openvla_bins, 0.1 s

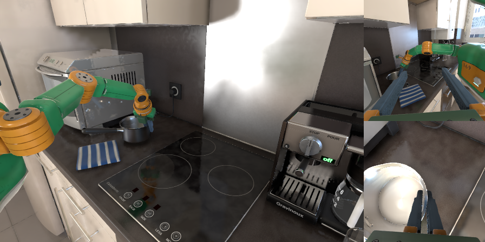R -145 35 907, 3 58 81, 97 17 -16, 8. L -598 -106 604, 100 8 -2, -5 36 -93, 80. Camera 457, 0 -91 -41

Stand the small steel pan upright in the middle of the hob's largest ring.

130 124 122 128 128 128 0 128 128 128 128 128 128 255
